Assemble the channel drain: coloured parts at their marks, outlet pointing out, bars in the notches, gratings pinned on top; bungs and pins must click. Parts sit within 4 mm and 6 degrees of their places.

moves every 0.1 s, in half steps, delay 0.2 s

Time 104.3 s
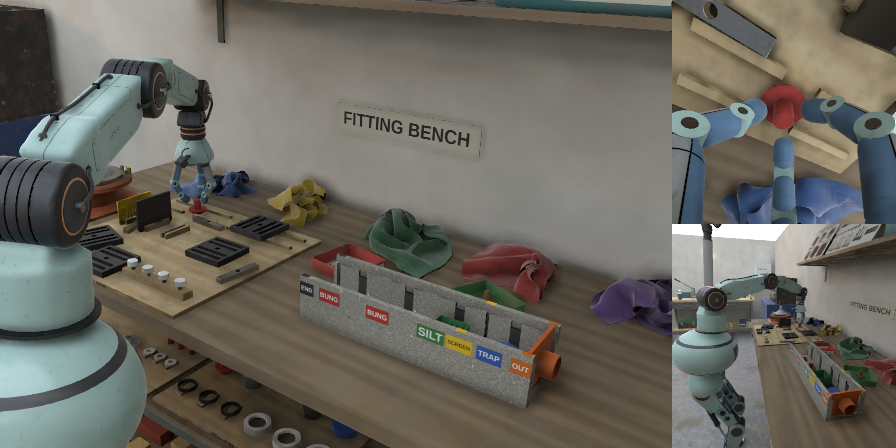C522 R418639643499600500420499559032t500476647i521512647m479512646e409555559

hold
hold
Rt500505500i495497500m504498501
hold
Rt500505500i495497500m504498500
Rt500505500i495497500m505497500
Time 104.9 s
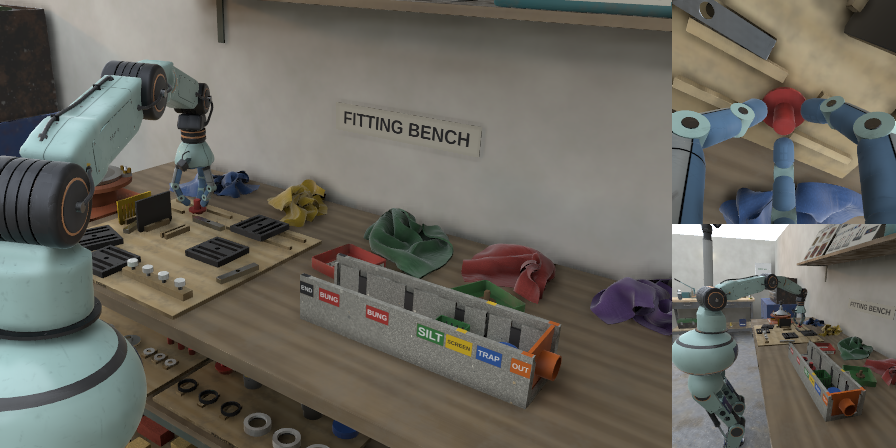C522 R418640643499600500420499559025t500480647i518510647m482511647e409555559

Rt500505500i495497500m505497500
Rt500505500i495497500m505497500
Rt500503500m506497499
Rt500505497i492495495m508495495
Rt500511494i484491490m515491491
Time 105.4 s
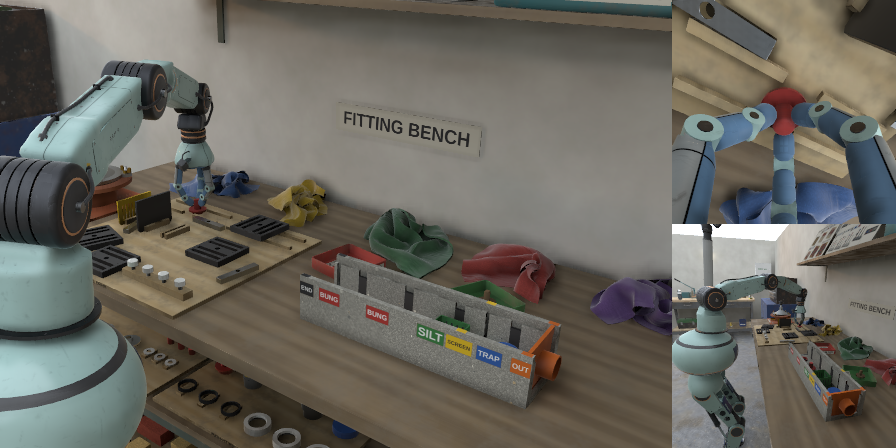C522 R418639643499600500420499559015t500485647i513508648m486508648e409555559

Rt500516491i479488485m521488486
R500498500m520489487
R501490498i481489487
R505480494
R519470476
